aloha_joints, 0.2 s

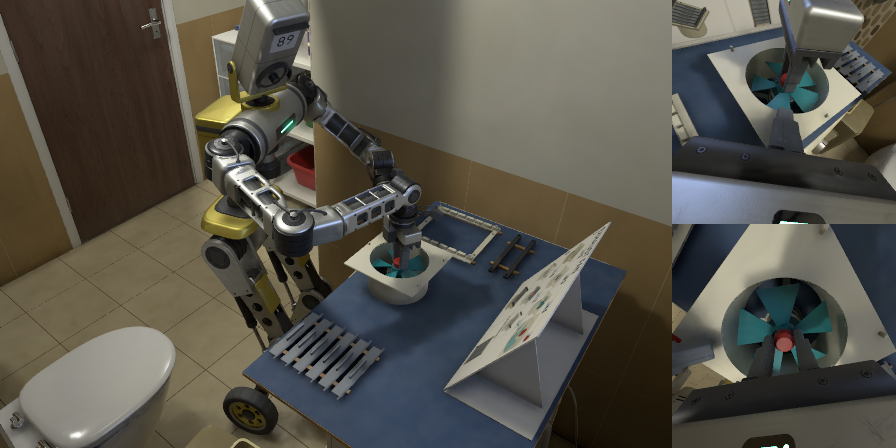R joints 80 35 -82 92 -98 92 13, 479 -149 923, 0 0 -100, 68 -73 0, 27. L joints 39 23 -54 114 -135 58 4, 436 -68 944, 38 -73 -56, -89 -47 0, 0. Torso joints 414. Base. Camera 722 -1214 1810, -30 76 -58, 94 35 -1
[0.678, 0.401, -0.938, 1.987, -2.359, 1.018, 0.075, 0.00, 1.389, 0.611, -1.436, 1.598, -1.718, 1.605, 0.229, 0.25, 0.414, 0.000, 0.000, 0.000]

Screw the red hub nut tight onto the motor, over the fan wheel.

[0.677, 0.401, -0.942, 1.980, -2.356, 1.024, 0.074, 0.00, 1.372, 0.608, -1.411, 1.598, -1.732, 1.621, 0.707, 0.19, 0.414, 0.000, 0.000, 0.000]
